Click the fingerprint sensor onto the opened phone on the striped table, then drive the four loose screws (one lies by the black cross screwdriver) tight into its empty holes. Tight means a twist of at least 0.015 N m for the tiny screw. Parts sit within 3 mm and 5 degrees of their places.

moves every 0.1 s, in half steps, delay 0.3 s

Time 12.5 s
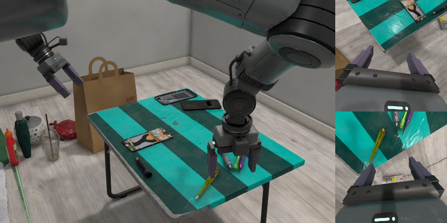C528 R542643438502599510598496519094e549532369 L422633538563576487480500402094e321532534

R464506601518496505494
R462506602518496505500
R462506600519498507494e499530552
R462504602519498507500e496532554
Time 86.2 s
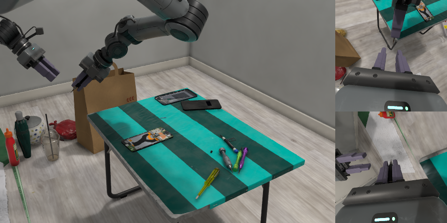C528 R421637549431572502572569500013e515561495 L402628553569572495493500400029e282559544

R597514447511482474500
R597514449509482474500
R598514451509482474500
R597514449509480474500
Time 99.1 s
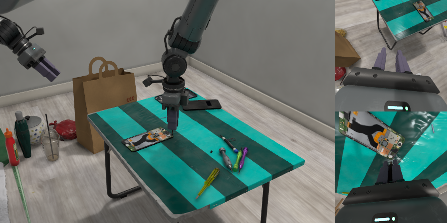C528 R506651505500600500526500597013e534518473 L403628553569572495493500400029e282559544

R499510498500584500500
R499510498502600499500
R498510501499610498500
R498510501499614498500
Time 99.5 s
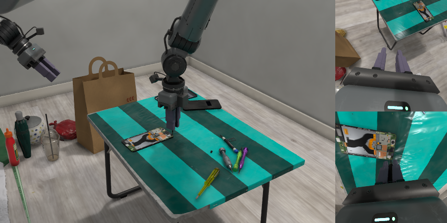C528 R506651505500600499565501576013e534518473 L403628553569572495493500400029e282559544

R498510501502616499500
R498510501502616499500
R498510501500614500500
R500510500500600500500
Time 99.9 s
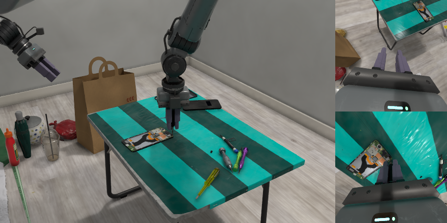C528 R506651505500600500600500504013e534519473 L403628553569572495493500400029e282559544

R500510500500580500500
R500510500499548498500
hold
hold
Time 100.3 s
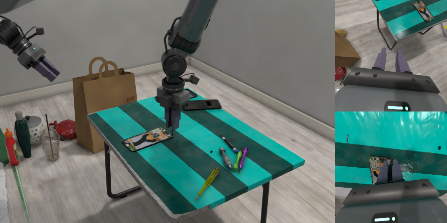C528 R506651505499600500573501432013e534518473 L403628553569572495493500400029e282559544

hold
hold
R500510500500524500500
R500510500500554500500
R500510500499582498500
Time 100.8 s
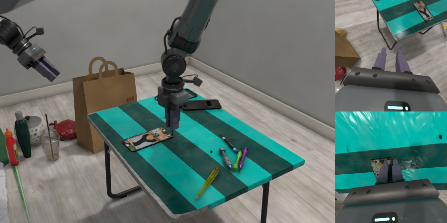C528 R505651505500600500563500423013e534518473 L403628553569572495493500400029e282559544

R500510500499602498500
R500510500499612498500
R500510500500616500500
R500510500502616499500
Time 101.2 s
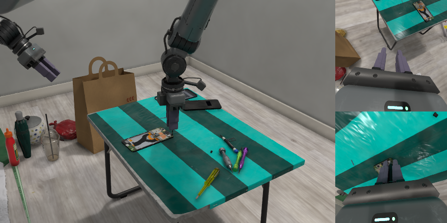C528 R505651505500600499521500402013e534519473 L402628553569572495493500400029e282559544

R502510499499614498500
R502510499499614498500
R502510499500616500500
R502510499500616500500
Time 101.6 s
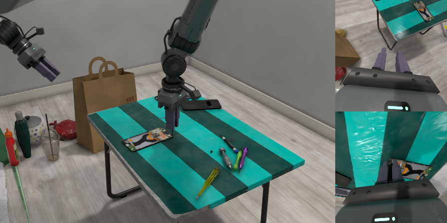C528 R505651506500600500439500421013e534518473 L403628553569572495493500400029e282559544

R501510498500614500500
R499510498499614498500
R499510498499616498500
R499510498500616500500
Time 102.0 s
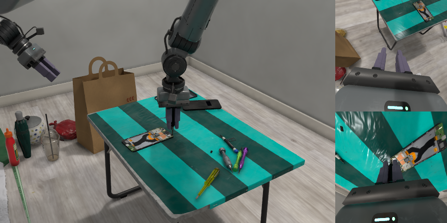C528 R506651506499600500400499496013e534519473 L403628553569572495493500400029e282559544

R499510498500612500500
R499510498500590500500
R499510498500564500510
R499510498500536500505
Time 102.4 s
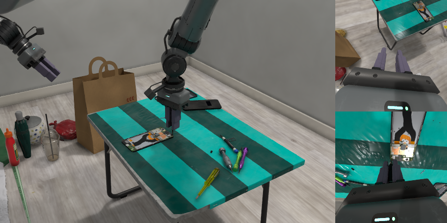C528 R506651506500600500432500574013e534519473 L403628553569572495493500400029e282559544

hold
hold
hold
hold
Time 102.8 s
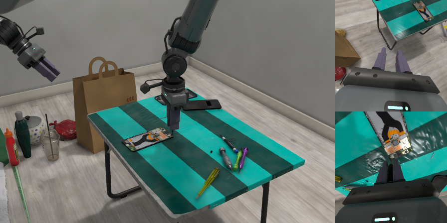C528 R506651506500600500467500594022e534519473 L403628553569572495493500400029e282559544

R497508497500498500500
R497508497500478500500
R497508497500452500500
R497508497500422500500
R498508499500400500500
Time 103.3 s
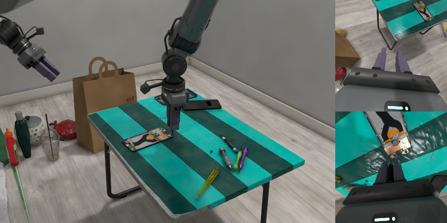C528 R506651506500600500464500593018e534519473 L403628553569572495493500400029e282559544

R498508499500390500500
R498508499500388500500
R497508497500388500500
R497508497500388500500
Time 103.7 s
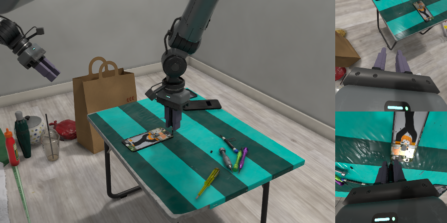C528 R506651506500600500416500554018e534519473 L403628553569572495493500400029e282559544

R499508498500388500500
R499508498500388500500
R497508497500390500500
R497508497500390500500
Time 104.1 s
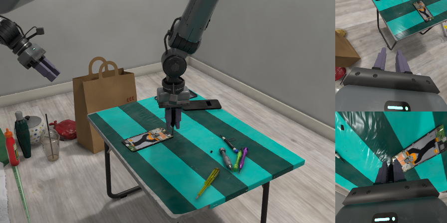C528 R506651506500600500404500472018e534519473 L403628553569572495493500400029e282559544

R498508499499388498500
R498508499499388498500
R497508497500388500500
R499508496500388500500
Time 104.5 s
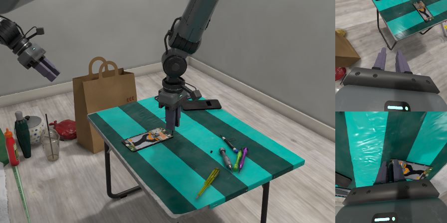C528 R506651506500600500457500410018e534519473 L403628553569572495493500400029e282559544

R499508496500388500500
R497508497498388501500
R497508497498388501500
R497508497500388500500
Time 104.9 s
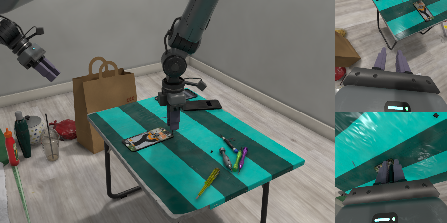C528 R506651506500600500539500408018e534519473 L403628553569572495493500400029e282559544

R499508496500390500500
R499508496500390500500
R499508496500388500500
R497508497500388500500
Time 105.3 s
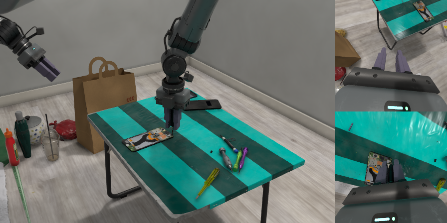C528 R506651506500600500595500469018e534519473 L403628553569572495493500400029e282559544

R498508499500388500500
R498508499500392500500
R499508496498412501500
R499508496498436501500
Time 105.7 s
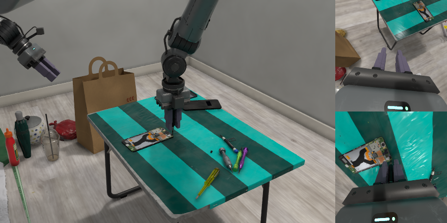C528 R506651506500600500586500551018e534519473 L403628553569572495493500400029e282559544

R498508499500466500500
hold
R497508497500498500500
hold
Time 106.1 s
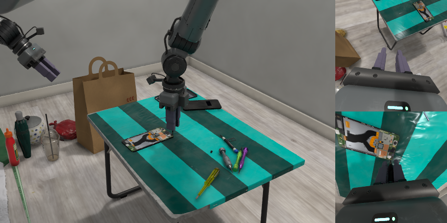C528 R506651506500600500544500590018e534519473 L403628553569572495493500400029e282559544

hold
hold
R496508495500500500482
hold
hold
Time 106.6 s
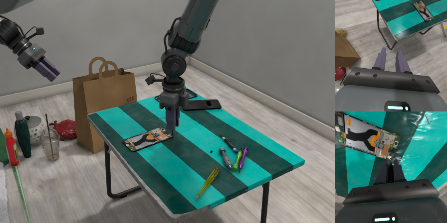C528 R506651506500600500542500591018e534519473 L403628553569572495493500400029e282559544

hold
R499508496498504501500
R499508496498524501500
R499508496500548500500
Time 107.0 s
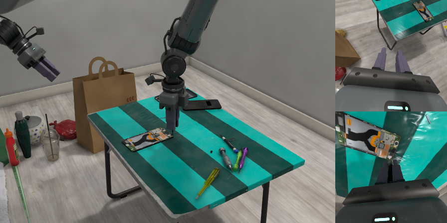C528 R506651505500600500542499591014e534519473 L403628553569572495493500400029e282559544

R499508496500578500500
R497508497500600500500
R497508497500610500500
R497508497498612501500
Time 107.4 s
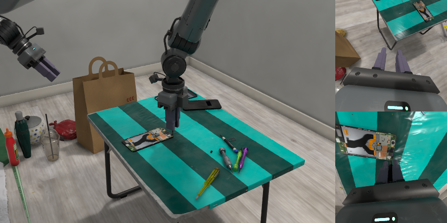C528 R506651505500600500564500577014e534519473 L403628553569572495493500400029e282559544

R497508497498612501500
R497508497500612500500
R497508497500612500500
R498508499500612500500
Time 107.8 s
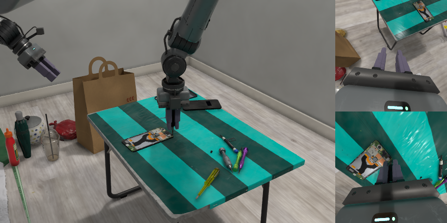C528 R506651505500600500600500505014e534519473 L403628553569572495493500400029e282559544

R498508499500612500500
R499508498500610500500
R499508498500612500500
R499508498498612501500
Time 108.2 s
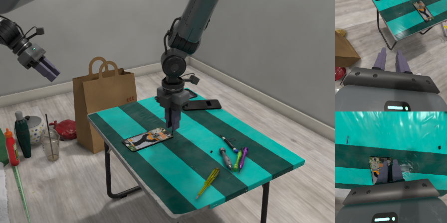C528 R506651505500600500569500428014e534519473 L403628553569572495493500400029e282559544

R499508498500612500500
R499508498500612500500
R499508498500612500500
R499508498500612500500
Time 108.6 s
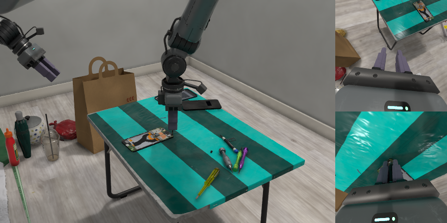C528 R506651505500600500493500400014e534519473 L402628553569572495493500400029e282559544

R499508498500612500500
R499508498498612501500
R499508498498612501500
R499508496500612500500
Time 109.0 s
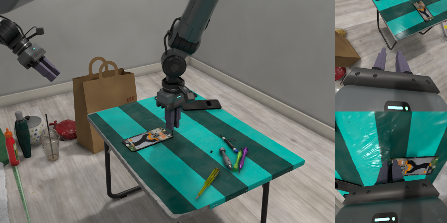C528 R506651505500600500420500440014e534519473 L403628553569572495493500400029e282559544

R499508496500612500500
R499508496500612500500
R499508496498612501500
R499508496498608501500
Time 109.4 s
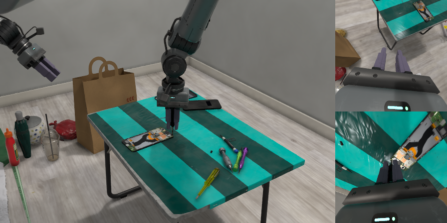C528 R506651505500600501402500520014e534519473 L403628553569572495493500400029e282559544

R499508496500588500500
R499508496500564500510
R499508496498534501504
hold
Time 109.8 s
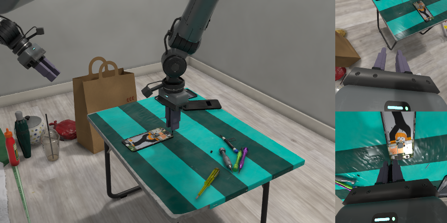C528 R506651505500600500447500585014e534519473 L403628553569572495493500400029e282559544

R497508497499502498500
hold
hold
R498508499500496500500
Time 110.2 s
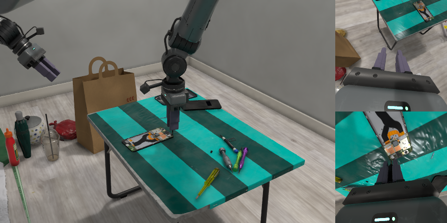C528 R506651505500600500467500594017e534519473 L403628553569572495493500400029e282559544

R499508498500478500500
R499508496498452501500
R497508497498422501500
R498508499501400502500
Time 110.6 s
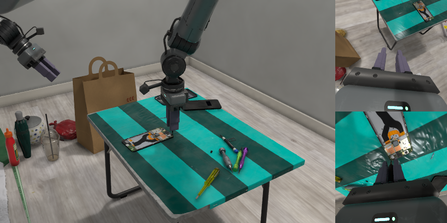C528 R506651505501600500463500593018e534519473 L403628553569572495493500400029e282559544

R497508497501390502500
R497508497500388500500
R497508497499388498500
R497508497499388498500
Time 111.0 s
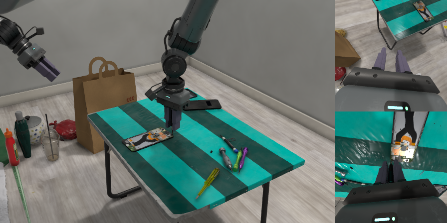C528 R506651505500600500416499554018e534519473 L403628553569572495493500400029e282559544

R497508497498388501500
R497508497498390501500
R498508499500390500500
R497508497500388500500
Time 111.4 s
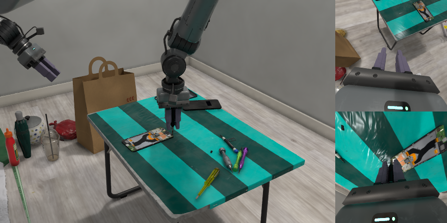C528 R506651505500600500404500472018e534519473 L403628553569572495493500400029e282559544

R497508497500388500500
R497508497500388500500
R499508496500388500500
R499508496498388501500
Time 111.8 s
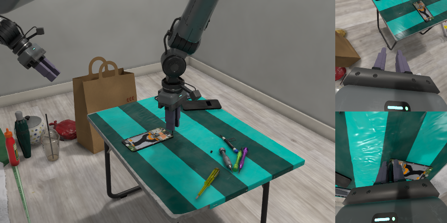C528 R506651505500600500457500410018e534519473 L403628553569572495493500400029e282559544

R498508499498388501500
R498508499500388500500
R497508497500390500500
R497508497500390500500
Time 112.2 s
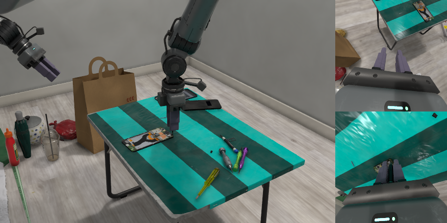C528 R506651505500600500540500408018e534519473 L403628553569572495493500400029e282559544

R497508497500388500500
R499508496500388500500
R497508497500388500500
R498508499498388501500
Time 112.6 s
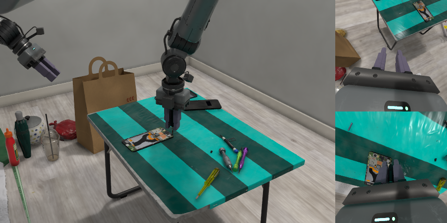C528 R506651505500600500595500469018e534519473 L403628553569572495493500400029e282559544

R498508499498388501500
R499508496500392500500
R499508496500412500500
R499508496500438500500
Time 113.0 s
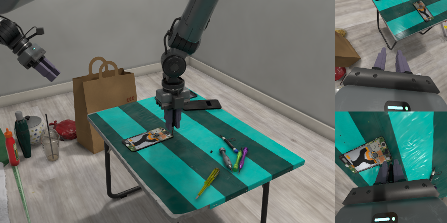C528 R506651505500600500586500551018e534519473 L403628553569572495493500400029e282559544

R497508497500466500500
hold
hold
hold
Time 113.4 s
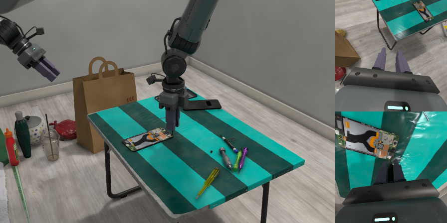C528 R506651505500600500544499590018e534519473 L403628553569572495493500400029e282559544

hold
R497508497498500501483
hold
hold
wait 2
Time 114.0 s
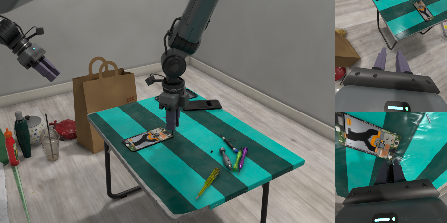C528 R506651505500600500542500591018e534519473 L403628553569572495493500400029e282559544

hold
R497508497500512500500
R497508497500534500500
R497508497500562500500
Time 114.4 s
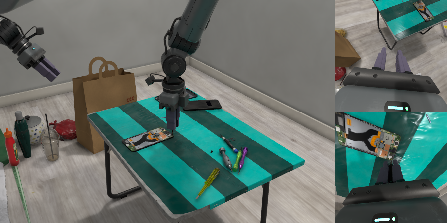C528 R506651505500600500542500591013e534519473 L403628553569572495493500400029e282559544

R497508497501590502500
R497508497501606502500
R497508497498612501500
R497508497498612501500
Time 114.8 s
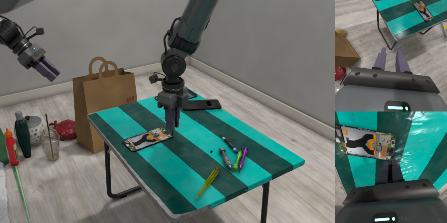C528 R506651505500600500564500577013e534519473 L403628553569572495493500400029e282559544

R497508497500612500500
R497508497500612500500
R497508497498612501500
R497508497498612501500
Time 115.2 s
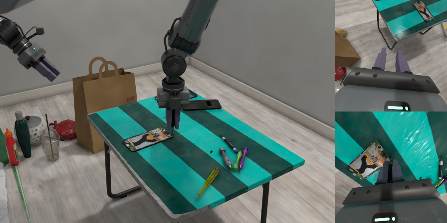C528 R506651505500600500600500505013e534519473 L403628553569572495493500400029e282559544

R497508497500612500500
R497508497500612500500
R497508497500612500500
R497508497498612501500
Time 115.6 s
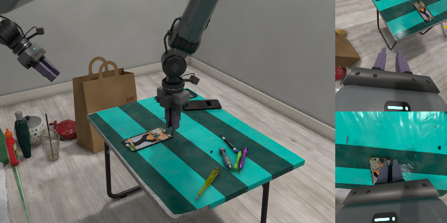C528 R506651505500600500570500428013e534519473 L403628553569572495493500400029e282559544

R497508497498612501500
R497508497500612500500
R497508497500612500500
R499508496501612502500
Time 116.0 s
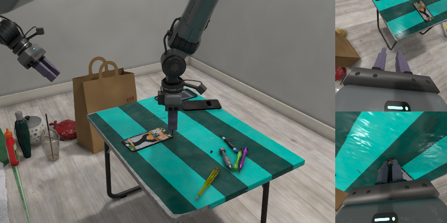C528 R506651505500600500492500400013e534519473 L403628553569572495493500400029e282559544

R499508496498612501500
R497508497498612501500
R497508497500612500500
R499508496500612500500
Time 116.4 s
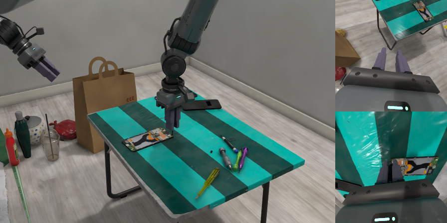C528 R506651505500600501420500440013e534519473 L403628553569572495493500400029e282559544

R499508496498612501500
R499508496498612501500
R499508496500612500500
R497508497500598500500
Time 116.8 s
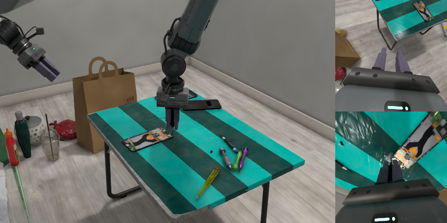C528 R506651505500600500402500520013e534519473 L403628553569572495493500400029e282559544

R497508497500576500500
R497508497500550500510
R497508497500522500505
hold
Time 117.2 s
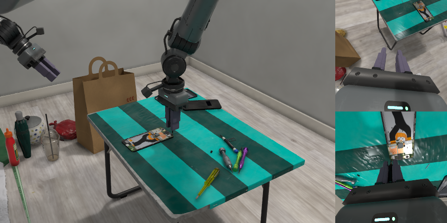C528 R506651505500600500447500585013e534519473 L403628553569572495493500400029e282559544

hold
hold
hold
hold
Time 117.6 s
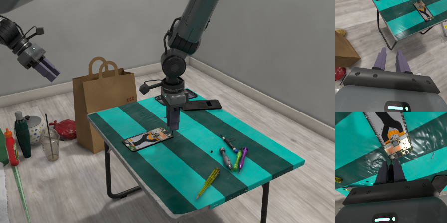C528 R506651505500600500467500594023e534519473 L403628553569572495493500400029e282559544

hold
R499508496498488501500
R499508496498466501500
R498508499500436500500
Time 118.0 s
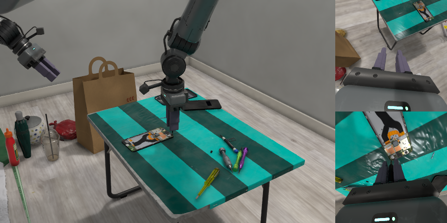C528 R506651505500600500467500594018e534519473 L403628553569572495493500400029e282559544

R498508499500410500500
R498508499500394500500
R497508497500388500500
R497508497498388501500
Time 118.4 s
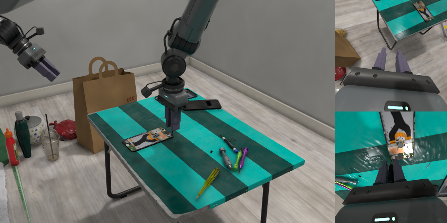C528 R506651505500600500436500577018e534519473 L403628553569572495493500400029e282559544

R497508497498388501500
R498508499500388500500
R497508497500388500500
R497508497500388500500
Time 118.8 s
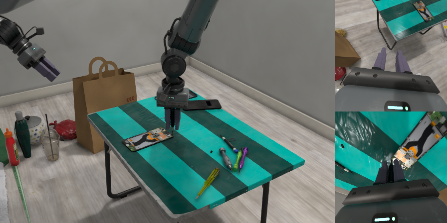C528 R506651505500600500400500504018e534519473 L403628553569572495493500400029e282559544

R497508497498388501500
R497508497498390501500
R497508497500390500500
R497508497500388500500
